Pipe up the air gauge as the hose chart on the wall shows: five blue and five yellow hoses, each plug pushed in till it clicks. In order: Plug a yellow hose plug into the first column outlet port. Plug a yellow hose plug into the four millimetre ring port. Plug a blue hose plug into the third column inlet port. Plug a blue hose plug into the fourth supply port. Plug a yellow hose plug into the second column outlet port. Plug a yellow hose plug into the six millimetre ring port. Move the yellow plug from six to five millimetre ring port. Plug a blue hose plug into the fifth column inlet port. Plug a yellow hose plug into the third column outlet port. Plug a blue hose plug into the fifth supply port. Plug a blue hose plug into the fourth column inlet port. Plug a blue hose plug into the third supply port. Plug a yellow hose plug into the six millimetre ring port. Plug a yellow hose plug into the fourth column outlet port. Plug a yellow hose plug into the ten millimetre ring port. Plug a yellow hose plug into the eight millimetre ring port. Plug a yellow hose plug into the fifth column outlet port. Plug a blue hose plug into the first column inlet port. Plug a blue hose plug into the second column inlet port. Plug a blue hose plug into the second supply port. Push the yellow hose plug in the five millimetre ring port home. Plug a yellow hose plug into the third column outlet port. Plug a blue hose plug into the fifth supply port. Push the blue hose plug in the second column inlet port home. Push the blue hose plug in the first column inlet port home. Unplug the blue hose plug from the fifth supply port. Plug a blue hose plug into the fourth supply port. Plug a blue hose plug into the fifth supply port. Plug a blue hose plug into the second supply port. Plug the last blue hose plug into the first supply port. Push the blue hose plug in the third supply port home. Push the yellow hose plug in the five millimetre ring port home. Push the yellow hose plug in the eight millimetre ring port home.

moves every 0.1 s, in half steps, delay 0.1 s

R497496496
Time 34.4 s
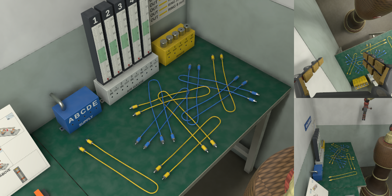C548 R633660467499600499406499466132e603548376

R485498494504498501500
R466500491508494503500
R443502484517486506500
R423504481524478511500
R412504480531474516500
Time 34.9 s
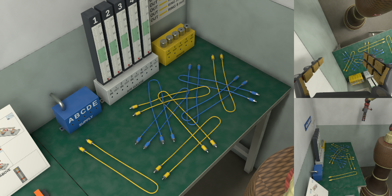C548 R624661465496600508409500459132e601547370

R413504482533472520500
R415504482533470522500
R413506482532470524500
R417506483528472524500
R423504485523476523500
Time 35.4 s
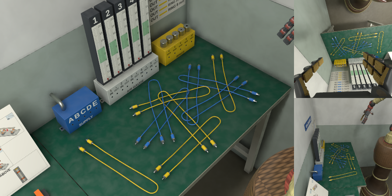C548 R600663461474591532423500437132e595546353

R436502487519482518500
R450502487512486512500
R470500490507492509500
R489498495
hold
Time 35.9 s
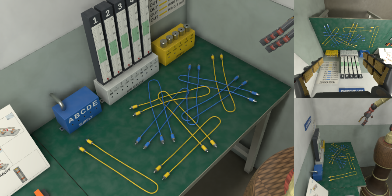C548 R587664458460583539431501428132e594548348

hold
hold
hold
hold
R501494496
hold
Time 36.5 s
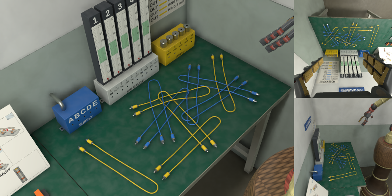C548 R587664459459582539431500427132e594548348

R501496496
hold
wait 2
B504498500
B511494500
B518491500
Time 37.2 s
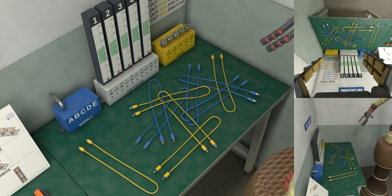C548 R587664458459582539431500427132e594548348

B524488500
B529484501
B534481501
B538480500
B541479500
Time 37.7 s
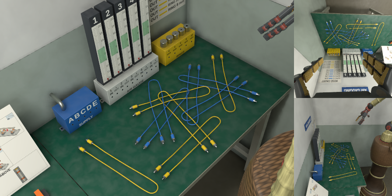C548 R589664474459582539431500427132e596548364

B543478501
B543478501
B541479500
B538480500
B535481500
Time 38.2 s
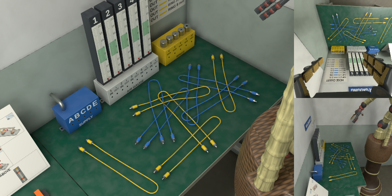C548 R592664500459583539431500427132e599548389

B530484501
B524487501
B518491500
B511494500
hold
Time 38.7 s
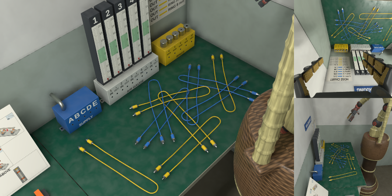C548 R594664516459582539432500427132e601548405

hold
hold
hold
hold
hold
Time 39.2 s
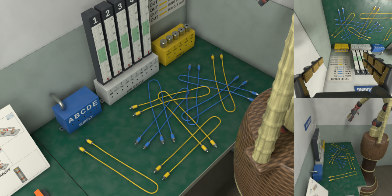C548 R594664517459582539432500427132e602548406

hold
hold
R501496496
R501502496
R500514498e501518506
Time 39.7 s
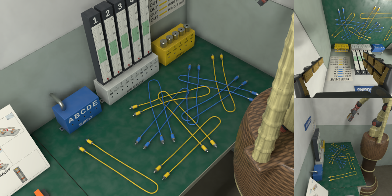C548 R594664517459582539432500427132e602548407

R500530500e501534504
R502544498e501544506
R502548498e501544508
R502546498e501542506
R502540498e501542504
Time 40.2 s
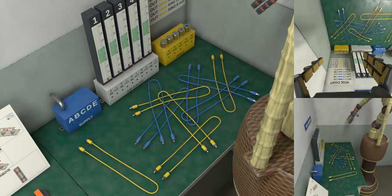C548 R594674517459583539432500427132e602556408

R502536498e500542500
R501536496e500542500
R500534498e500540500
R500526498e500538498
R502512498e499524496
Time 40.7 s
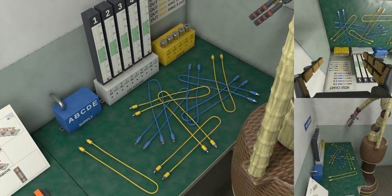C548 R594685517459582539432500427132e602568408

hold
hold
hold
hold
R479512497
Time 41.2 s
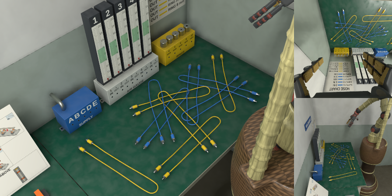C548 R594687517459582539432500427132e602571407

R452526493500498500460
R428540490498494498460
R411550488497490496460
R401558488495484495500
R401558486495480495460
